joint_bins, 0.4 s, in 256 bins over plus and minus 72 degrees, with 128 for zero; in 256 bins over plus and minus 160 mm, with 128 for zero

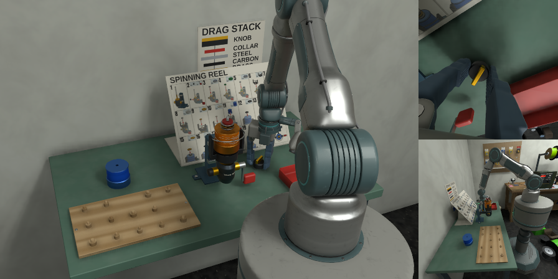R joints -3 51 108 0 21 -155, 547 28 21, 0 0 -100, -38 -93 0, 36. Torso joints 253. Base. Camera -631 266 836, 85 -4 -52, -3 -100 2

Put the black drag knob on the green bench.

128 130 127 128 127 128 77 128 128 128 128
